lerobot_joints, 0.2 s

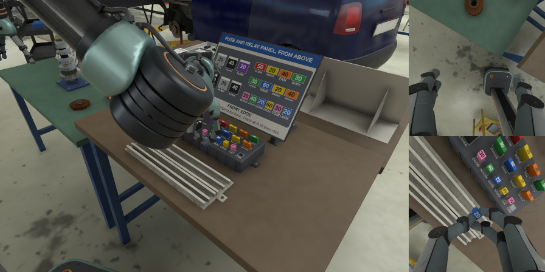R joints -21 53 107 44 -72 76, 365 -458 980, 13 -5 -99, 48 -87 11, 0, tips 0 -10 143, 12 11 147, -12 -6 140. L joints 23 21 92 21 -114 91, 514 360 1084, 0 0 -100, 0 -100 0, 126, tips 0 75 145, 12 -74 147, -12 -74 147. Torso joints 931. Base. Camera -226 -625 1442, 78 23 -59, 29 -96 1
{"right_j1.pos": -21.2, "right_j2.pos": 53.2, "right_j3.pos": 106.7, "right_j4.pos": 44.5, "right_j5.pos": -72.4, "right_j6.pos": 75.5, "right_grip.pos": 0, "right_thumb_x.pos": 0.0, "right_thumb_y.pos": -9.5, "right_thumb_z.pos": 143.3, "right_index_x.pos": 11.5, "right_index_y.pos": 11.0, "right_index_z.pos": 147.3, "right_middle_x.pos": -11.5, "right_middle_y.pos": -5.9, "right_middle_z.pos": 140.0, "left_j1.pos": 22.6, "left_j2.pos": 21.1, "left_j3.pos": 91.5, "left_j4.pos": 21.4, "left_j5.pos": -114.0, "left_j6.pos": 90.6, "left_grip.pos": 100, "left_thumb_x.pos": 0.0, "left_thumb_y.pos": 75.1, "left_thumb_z.pos": 145.4, "left_index_x.pos": 11.5, "left_index_y.pos": -74.1, "left_index_z.pos": 146.5, "left_middle_x.pos": -11.5, "left_middle_y.pos": -74.1, "left_middle_z.pos": 146.5, "t1.pos": 931.4, "forward.pos": 0.0, "left.pos": 0.0, "turn_left.pos": 0.0}

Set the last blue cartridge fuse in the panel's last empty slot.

{"right_j1.pos": -15.8, "right_j2.pos": 54.9, "right_j3.pos": 96.1, "right_j4.pos": 50.1, "right_j5.pos": -71.0, "right_j6.pos": 67.4, "right_grip.pos": 0, "right_thumb_x.pos": 0.0, "right_thumb_y.pos": 11.5, "right_thumb_z.pos": 132.3, "right_index_x.pos": 11.5, "right_index_y.pos": -18.0, "right_index_z.pos": 131.3, "right_middle_x.pos": -11.5, "right_middle_y.pos": -12.7, "right_middle_z.pos": 136.8, "left_j1.pos": 22.7, "left_j2.pos": 21.0, "left_j3.pos": 91.5, "left_j4.pos": 21.3, "left_j5.pos": -114.0, "left_j6.pos": 90.6, "left_grip.pos": 100, "left_thumb_x.pos": 0.0, "left_thumb_y.pos": 75.2, "left_thumb_z.pos": 145.4, "left_index_x.pos": 11.5, "left_index_y.pos": -74.1, "left_index_z.pos": 146.5, "left_middle_x.pos": -11.5, "left_middle_y.pos": -74.1, "left_middle_z.pos": 146.5, "t1.pos": 931.3, "forward.pos": -0.1, "left.pos": -0.1, "turn_left.pos": 0.0}
